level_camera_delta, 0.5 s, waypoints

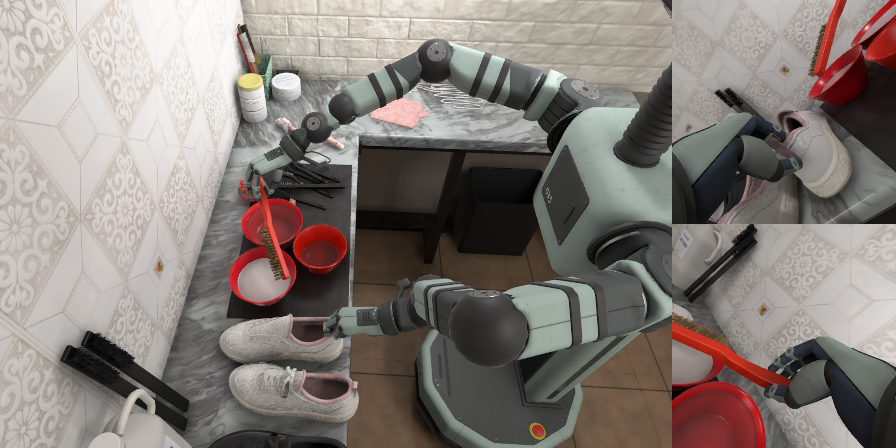R -177 756 692, -33 90 -29, -84 -42 -35, 12, tips 11 21 105, 23 44 105, 4 47 105, -10 49 103. L 0 849 397, -48 88 0, 88 48 3, 10, tips 12 -26 105, 20 -47 105, 5 -50 106, -8 -37 47. Camera 1684, 0 78 62, 100 0 0

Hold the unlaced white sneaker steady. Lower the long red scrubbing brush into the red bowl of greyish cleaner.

R505549490510500501489t504529489i493489494m500495498r500495498 L500501500500500501490t502490497i499506498m500505498r500500500
